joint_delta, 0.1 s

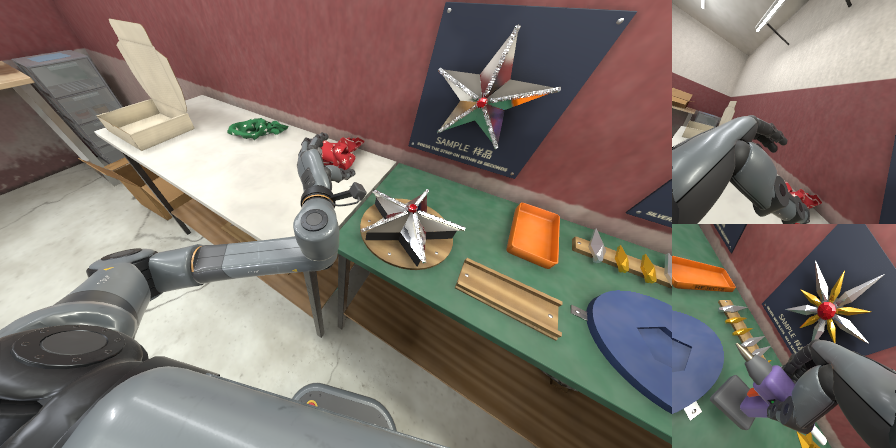R joints 53 123 -70 69 133 -54 -44, 368 -789 1057, -3 -20 -98, 100 -5 -2, 27, tips 19 23 124, 25 67 125, 6 66 124, -14 65 121. L joints 32 51 -56 127 -39 -87 141, 573 124 1056, 92 -27 -29, -38 -78 -49, 84, tips 17 4 124, 28 -97 125, 6 -97 124, -17 -96 121. Torso joints 588. Base. Camera 127 17 1340, 65 15 -75, 23 -97 0

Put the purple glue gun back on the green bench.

R522418479316528448379486t506553470i497466484m500484494r501490497 L500500500499500500500501t500500500i500500500m500500500r500500500
